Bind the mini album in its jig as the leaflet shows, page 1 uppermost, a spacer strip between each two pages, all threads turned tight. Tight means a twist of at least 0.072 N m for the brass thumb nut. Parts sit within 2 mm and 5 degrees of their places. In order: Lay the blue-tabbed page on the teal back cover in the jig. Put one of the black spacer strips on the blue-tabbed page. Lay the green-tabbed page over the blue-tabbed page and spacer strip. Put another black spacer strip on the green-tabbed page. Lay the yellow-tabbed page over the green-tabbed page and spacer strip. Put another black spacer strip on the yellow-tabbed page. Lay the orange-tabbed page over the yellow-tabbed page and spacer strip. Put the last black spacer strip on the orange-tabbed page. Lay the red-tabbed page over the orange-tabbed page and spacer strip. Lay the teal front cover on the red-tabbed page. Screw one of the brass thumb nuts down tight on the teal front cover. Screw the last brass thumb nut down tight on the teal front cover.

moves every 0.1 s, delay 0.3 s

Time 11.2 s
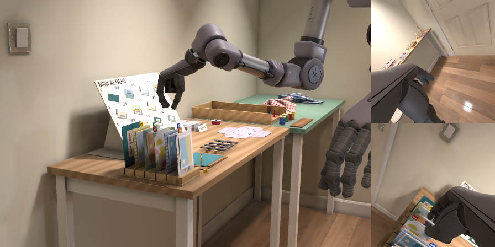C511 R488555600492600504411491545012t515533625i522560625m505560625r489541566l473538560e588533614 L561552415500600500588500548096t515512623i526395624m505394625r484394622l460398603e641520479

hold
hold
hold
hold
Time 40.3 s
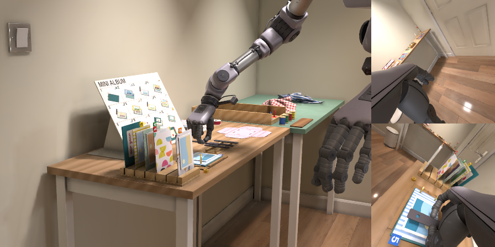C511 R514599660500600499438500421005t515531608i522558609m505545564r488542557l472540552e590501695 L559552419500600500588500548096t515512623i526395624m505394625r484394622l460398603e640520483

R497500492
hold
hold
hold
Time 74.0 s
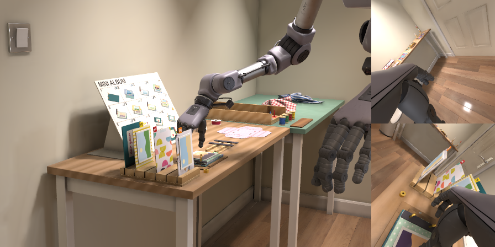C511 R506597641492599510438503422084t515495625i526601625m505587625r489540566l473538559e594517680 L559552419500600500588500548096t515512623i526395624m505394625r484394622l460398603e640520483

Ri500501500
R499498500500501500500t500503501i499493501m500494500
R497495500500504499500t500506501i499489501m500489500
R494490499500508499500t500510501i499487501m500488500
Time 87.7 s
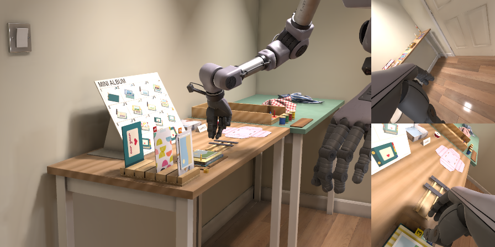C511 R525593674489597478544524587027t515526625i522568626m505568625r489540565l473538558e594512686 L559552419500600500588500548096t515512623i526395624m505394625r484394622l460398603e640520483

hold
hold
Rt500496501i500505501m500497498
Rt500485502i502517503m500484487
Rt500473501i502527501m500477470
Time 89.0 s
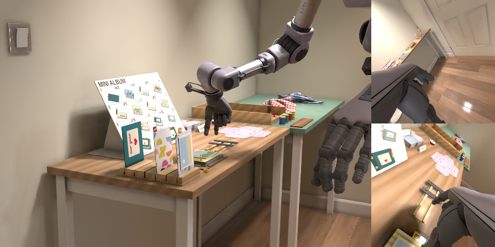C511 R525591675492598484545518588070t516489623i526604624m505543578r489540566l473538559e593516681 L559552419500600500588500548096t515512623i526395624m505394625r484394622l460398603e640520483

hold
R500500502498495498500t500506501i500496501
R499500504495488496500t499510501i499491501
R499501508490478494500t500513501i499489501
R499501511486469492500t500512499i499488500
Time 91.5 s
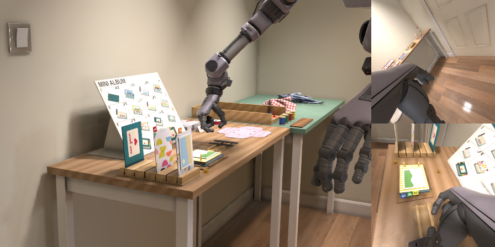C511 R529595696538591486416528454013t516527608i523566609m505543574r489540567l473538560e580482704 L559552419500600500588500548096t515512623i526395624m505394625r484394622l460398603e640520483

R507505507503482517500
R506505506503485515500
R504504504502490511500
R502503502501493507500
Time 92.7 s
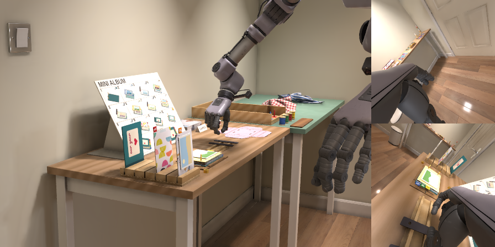C511 R532599702500600500439500421013t516527608i523566610m505544574r489540567l473538560e584483705 L559552419500600500588500548096t515512623i526395624m505394625r484394622l460398603e640520483

R500519500
R500515500
R500509500
R500505500t500502500i500498500
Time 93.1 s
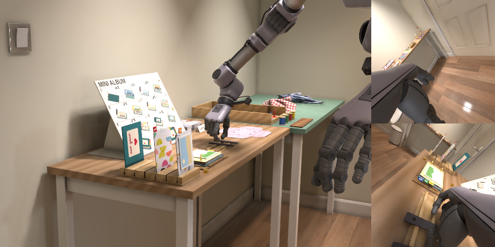C511 R533606702500600500439500421013t516527608i523566610m505544574r489540567l473538560e586491701 L559552419500600500588500548096t515512623i526395624m505394625r484394622l460398603e640520483

R500502500500500499500t500505500i500495500
R500501500
Ri500495500
Ri500495500
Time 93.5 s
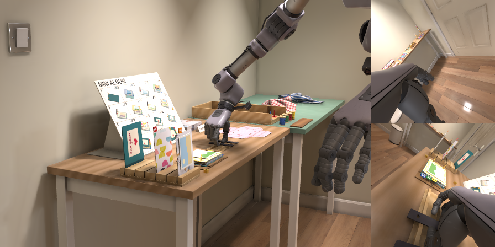C511 R533610701500600500439500421012t516527608i523566610m505544574r489540567l473538560e586497698 L559552419500600500588500548096t515512623i526395624m505394625r484394622l460398603e640520483

Rt500501500i500495500
Rt500498500i500499500
Rt500501499i500498498m500500498r500500498l500500498
Rt501503498i500498498m500500497r500500497
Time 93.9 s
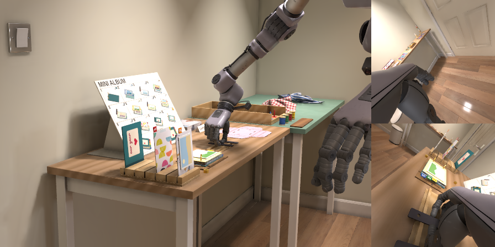C511 R533610701501600500439500421006t516531608i522560610m505544574r489540567l473538560e585497697 L559552419500600500588500548096t515512623i526395624m505394625r484394622l460398603e640520483

Rt501506498i500496498m500500497l500500497
Rm500500497r500500497
Rt500504499m500500497r500500497l500500498
Rm500500497l500500498
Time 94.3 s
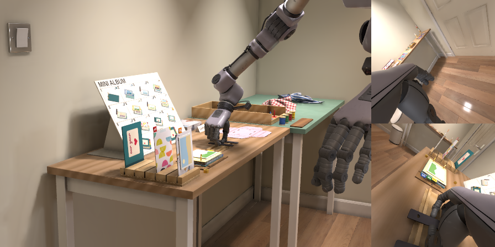C511 R533610701501600500439500421006t516531608i522559609m505544572r489540564l473538558e585497697 L559552419500600500588500548096t515512623i526395624m505394625r484394622l460398603e640520483

R500500500m500500497r500500497l500500498
R500498500m500500497l500500498
R500496500
R499492500t501504499i500496499m500500497r500501498l500501498
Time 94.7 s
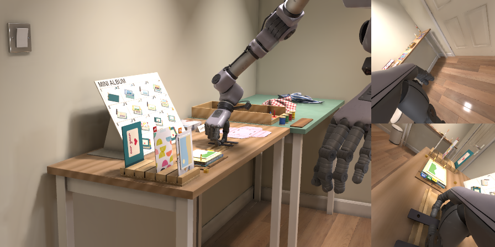C511 R533610701501600500439500421005t515531608i522559609m505544569r489540561l473538555e585497697 L559552419500600500588500548096t515512623i526395624m505394625r484394622l460398603e640520483

R498487497
R495480490
R492476480t501505498m500501500r500501499l500501499
R486482467
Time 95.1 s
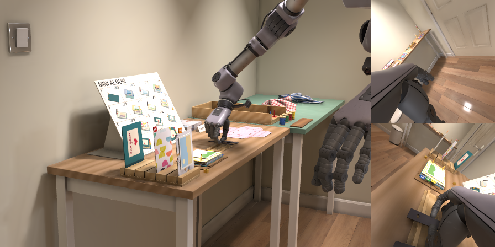C511 R532607701501600500439500421005t515531608i522558609m505544565r488541559l473538553e586495699 L559552419500600500588500548096t515512623i526395624m505394625r484394622l460398603e640520483

R482491457
R481497452
R481500455
R480501456
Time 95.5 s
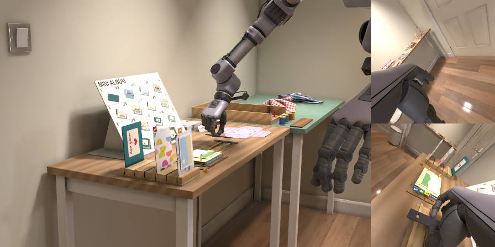C511 R528599691501600500439501421005t515531609i522558610m505545565r488542557l472539552e584484704 L559552419500600500588500548096t515512623i526395624m505394625r484394622l460398603e640520483

R479501454
R478501452500501501500
R478501450
R480501455
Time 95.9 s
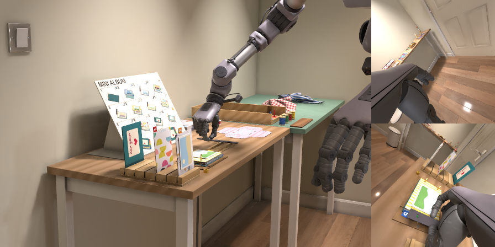C511 R520599671501600500439500421005t515531609i522558610m505545565r488542557l472539552e587490702 L559552419500600500588500548096t515512623i526395624m505394625r484394622l460398603e640520483

R483500461
R488500474
R493501484
R497501493
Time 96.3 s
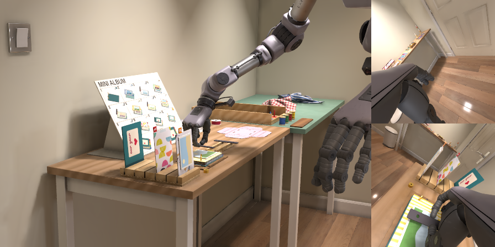C511 R511599651501600500438500421005t515531609i522558610m505545565r488542557l472539552e590507691 L559552419500600500588500548096t515512623i526395624m505394625r484394622l460398603e640520483

hold
hold
hold
R497500496500501500500
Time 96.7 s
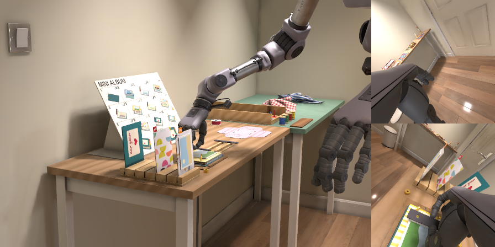C511 R508600645500600500438500421005t515531609i522558610m505545565r488542557l472539552e590513684 L559552419500600500588500548096t515512623i526395624m505394625r484394622l460398603e640520483

R495501491
R493503486501501500500
R492505485501501500500
R494505490
R497505496
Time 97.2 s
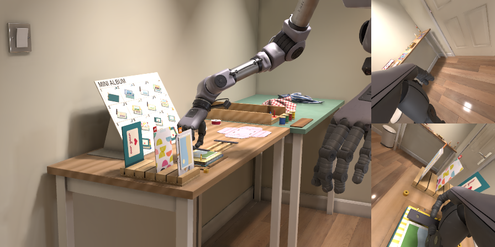C511 R507600643500600500438500422005t515531609i522558610m505545565r488542557l472539552e590514683 L559552419500600500588500548096t515512623i526395624m505394625r484394622l460398603e640520483

R500504500
R500503500
hold
hold
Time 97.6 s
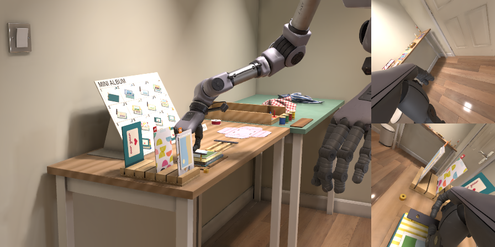C511 R505602639500600501437501422005t515531609i522558610m505545565r488542557l472539552e589519677 L559552419500600500588500548096t515512623i526395624m505394625r484394622l460398603e640520483

hold
R500502500501500500500
R500504500502501500500
R500507500503501499500
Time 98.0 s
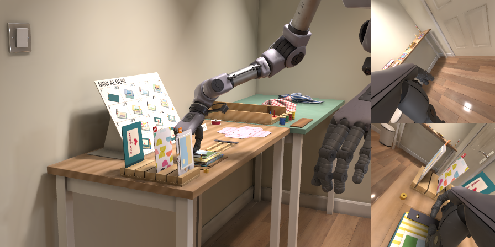C511 R505603639500600501437501422005t515531609i522558610m505545565r488542557l472539552e589519676 L559552419500600500588500548096t515512623i526395624m505394625r484394622l460398603e640520483

R500509500504500499500
R500508500
R500506500502500500500t501504498i500498499
Rt501501499i500499499
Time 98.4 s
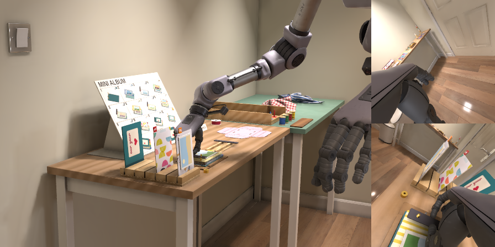C511 R505605639501600504436504423005t515531608i522557609m505545565r488542557l472539552e589520674 L559552419500600500588500548096t515512623i526395624m505394625r484394622l460398603e640520483

R500501500t500499500i500500499
Ri500501500
R500500500t500499500
Rt500498500i500502500
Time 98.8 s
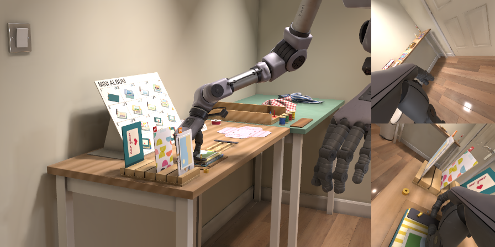C511 R505607639501600506436506423005t515531608i522558609m505545565r488542557l472539552e589522672 L559552419500600500588500548096t515512623i526395624m505394625r484394622l460398603e640520483

Rt500496500i500503500
Rt500494500i501508500m500499503r500499502l500499502
Rt500496500m500499505r500499505l500499504
Rt500499500m500499507r500499505l500498505
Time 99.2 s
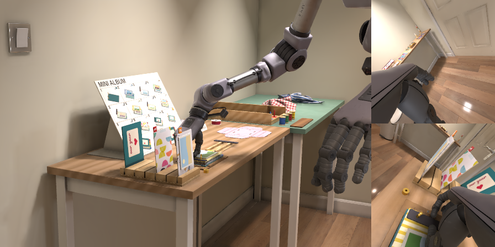C511 R505607639501600506436506423007t515530608i522559609m505545565r488542557l472539552e589522672 L559552419500600500588500548096t515512623i526395624m505394625r484394622l460398603e640520483

R500499500m500500506r500499506l500499505
R500495500m500500504
R500489501l500500502
R501481503m500500501r500500501l500500501
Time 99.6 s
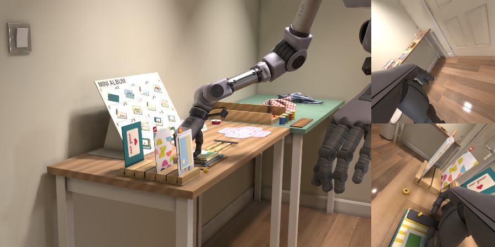C511 R505607639501600506436506423014t515526608i523567609m505543571r489541562l473538556e589522672 L559552419500600500588500548096t515512623i526395624m505394625r484394622l460398603e640520483

R503476505m500500501r500500501
R503479505
R502486504
R501494502
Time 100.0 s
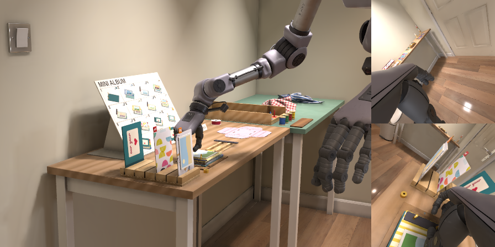C511 R505601640501600507436506423014t515526608i523567609m505543574r489540565l473538559e590520675 L559552419500600500588500548096t515512623i526395624m505394625r484394622l460398603e640520483

hold
R501500500
hold
Ri500500501
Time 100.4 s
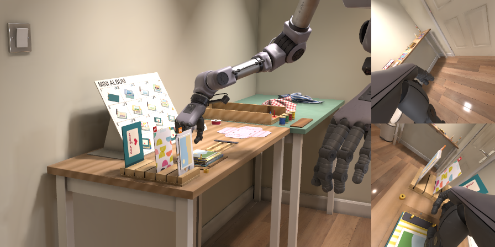C511 R506595642501600506436506423014t515526608i523567609m505543574r489540566l473538559e590515681 L559552419500600500588500548096t515512623i526395624m505394625r484394622l460398603e640520483

Rt500497504i500504506m500500504
Rt500488512i501516514m500505522
Rt500473516i502530515m500528544
Rt500470511i503530509m500552545
Rt500474503i502522501m500553528
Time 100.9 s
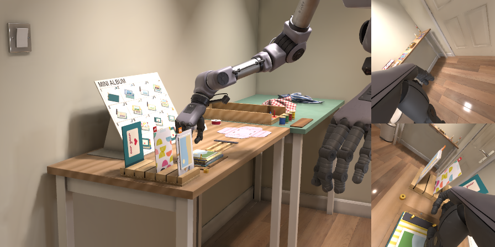C511 R506595641501600506436506423015t515525609i523568611m505543575r489540566l473538559e590515682 L559552419500600500588500548096t515512623i526395624m505394625r484394622l460398603e640520483

Ri501510498m500539508
Rt500493499m500519501
Rm500508500
hold
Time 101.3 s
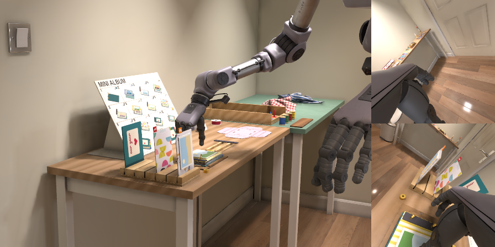C511 R506596642501600506436506423085t515495624i526602625m505588625r489540566l473538559e590515682 L559552419500600500588500548096t515512623i526395624m505394625r484394622l460398603e640520483

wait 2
Rt500503501i500498501
R500497499501502500500t500508501i499492501m500496500
R499494497501505500500t500511501i499489501m500493500
R500489494501509499500t500513501i499488501m500490500
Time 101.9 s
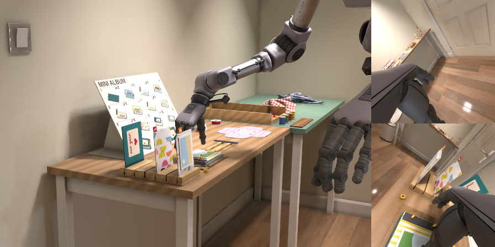C511 R506596642501600506436506423096t515488623i526606624m505606625r489540566l473538559e590515682 L559552419500600500588500548096t515512623i526395624m505394625r484394622l460398603e640520483

R500484492502514499500t500512500i499490500m500489500
R500479490502519499500t500511500i499489500m500489500
R501476488501523501500t500511500i499490500m500489500
R501473487501527503500t500511500i499490500m500489500
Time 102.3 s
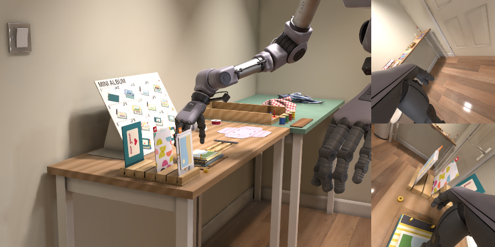C511 R506593640502600507431507428083t515499624i525595626m505600625r489540566l473538559e592516681 L559552419500600500588500548096t515512623i526395624m505394625r484394622l460398603e640520483

R501472486500530504500t500512500i499490500m500489500
R500471484499530505500t500510500i499489500m500489500
R500470482498530507500t500509500i499489500m500489500
R499471479498529508500t500509500i499489500m500488500
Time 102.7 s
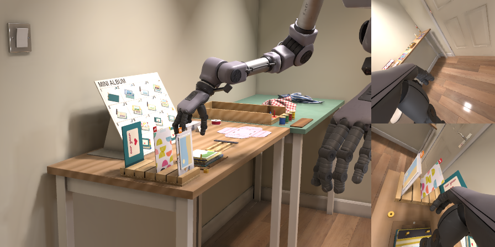C511 R506583636504600508411508454057t515512625i524582626m505586625r489540566l473538559e597519678 L559552419500600500588500548096t515512623i526395624m505394625r484394622l460398603e640520483

R496471474497528507500t500510500i499489500m500488500
R493474467496525505500t500510500i499493500m500488500
R491480463496521503500t500504500i499494500m500494500
R489489461497518499500t500504500m500495500
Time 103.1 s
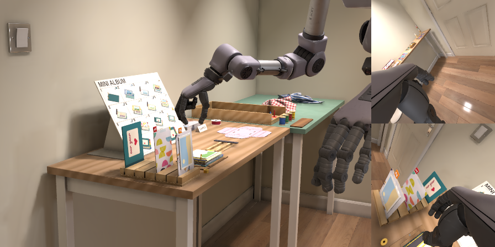C511 R506570628497600505400498497031t515524625i522569626m505572626r489540566l473538559e604527664 L559552419500600500588500548096t515512623i526395624m505394625r484394622l460398603e640520483

R488497462498517497500t500503499i500496499m500498499
R490503467499513497500t501508498i500496498m500496498r500500497l500500498
R493508474500510497500t500501500i500500499m500499500r500500501l500500501
R496508484500506498500i500502500r500500501l500500501
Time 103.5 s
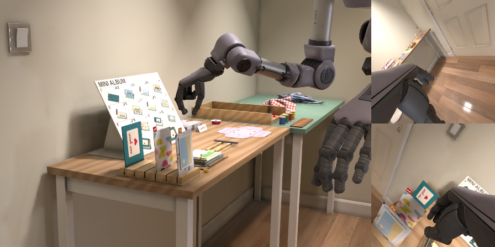C511 R502562613494600501405494530014t515532625i522560626m505562626r489540566l473538559e602535634 L559552419500600500588500548096t515512623i526395624m505394625r484394622l460398603e640520483

R497505490500504499500
hold
hold
R500500500
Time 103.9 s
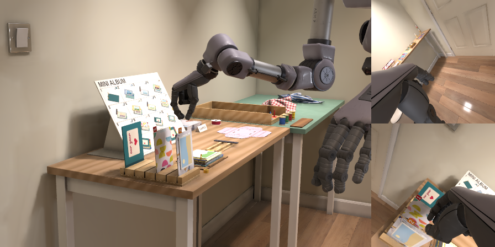C511 R499564602498600501410498544008t515536624i521558625m505559625r489540566l473537559e597535617 L559552419500600500588500548096t515512623i526395624m505394625r484394622l460398603e640520483

hold
R500501500
R500505500
R501510500
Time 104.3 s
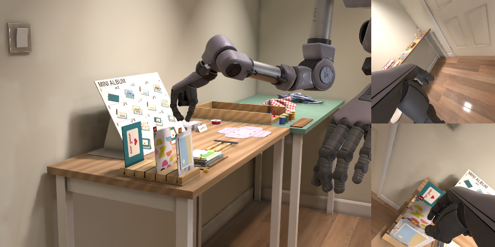C511 R499564601499600501411498546010t515535625i522559625m505560625r489540566l473538560e597534616 L559552419500600500588500548096t515512623i526395624m505394625r484394622l460398603e640520483

R502518499
R502525499
R502525499
R502519499
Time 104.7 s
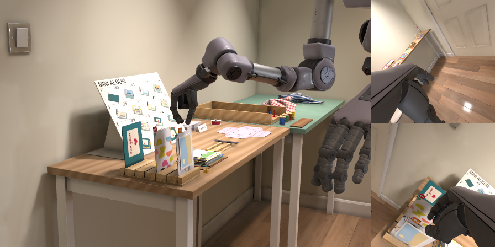C511 R499567601499600501411498546010t515535625i522559625m505560625r489540566l473538560e597534616 L559552419500600500588500548096t515512623i526395624m505394625r484394622l460398603e640520483

R501513500
R500507500t500502500m500498500
R500503500t500505500i500496501m500495500
Rt500506500m500495500
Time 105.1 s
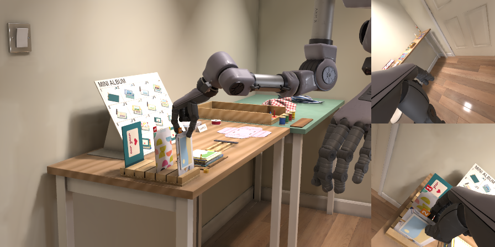C511 R500577600499600501411499546010t515535625i522560625m505560625r489540566l473538560e599535617 L559552419500600500588500548096t515512623i526395624m505394625r484394622l460398603e640520483

Rt500505500i500495500m500494500
Rt500500499i499494500m500499500
Rt500505498i500497499m500497498r500500499l500500499
Rt501510496i500495498m500496497r500500497l500500498
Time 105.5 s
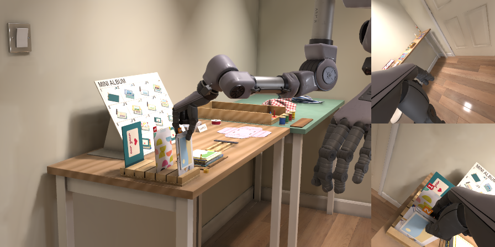C511 R500578600499600501411498546003t515538625i521557626m505556626r489540566l473538560e599535617 L559552419500600500588500548096t515512623i526395624m505394625r484394622l460398603e640520483

Rt502515495i500494496m500494497l500500497
Rt502516495r500500497
R500499500t502515495r500500497l500500498
R499495500l500500498
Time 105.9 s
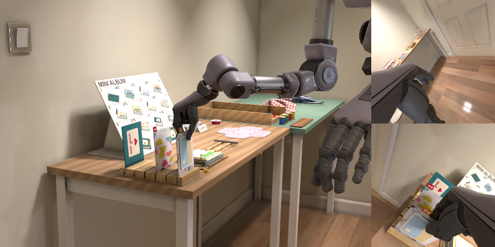C511 R500578600499600501411499546001t515537625i521553626m505554625r489540565l473538558e599535617 L559552419500600500588500548096t515512623i526395624m505394625r484394622l460398603e640520483

R499489501t502512496i499493498m500494497r500500497l500500498
R500481504
R502475509r500501497l500500498
R507473520
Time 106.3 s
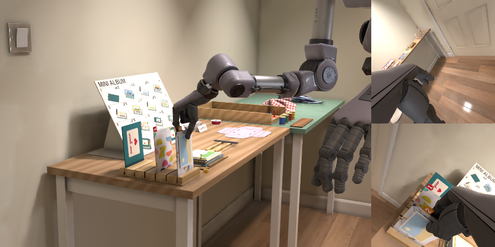C511 R500577600499600501411499546000t515540624i521555625m505555625r489540561l473538556e599535617 L559552419500600500588500548096t515512623i526395624m505394625r484394622l460398603e640520483

R513476530
R518480541i499493497r500501498l500501498
R521484548499500499500
R520491548496500496500
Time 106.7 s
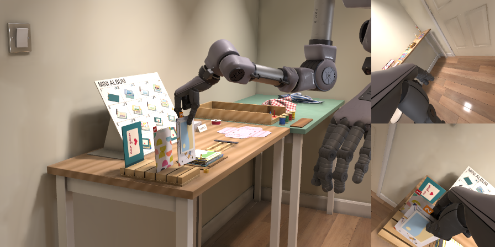C511 R502566606498600501411498546000t515539624i521555626m505554625r488541558l473538554e599535620 L559552419500600500588500548096t515512623i526395624m505394625r484394622l460398603e640520483

R517498544493501493500r500501499l500501499
R511505539490502489500
R508511534487503485500
R505516530485505481500
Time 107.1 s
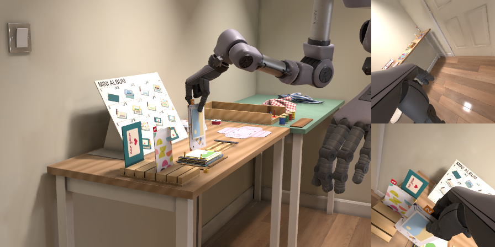C511 R510561625502600496411503546000t515539624i521555626m505554625r488542556l473539552e604534644 L559552419500600500588500548096t515512623i526395624m505394625r484394622l460398603e640520483

R503519528484508478500
R503520528482512477500
R504518527482514478500
R505518528480518479500
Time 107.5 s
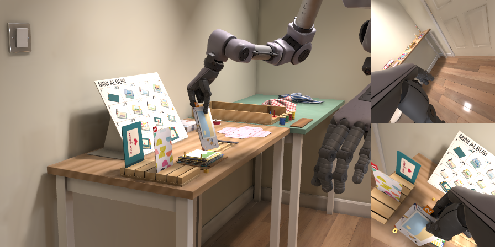C511 R514567639524594477418532547000t515539624i521555626m505554625r488543556l472539551e595517681 L559552419500600500588500548096t515512623i526395624m505394625r484394622l460398603e640520483

R504517526480520483500
R505516526481523487500
R507515525482525490500
R509514526482527492500
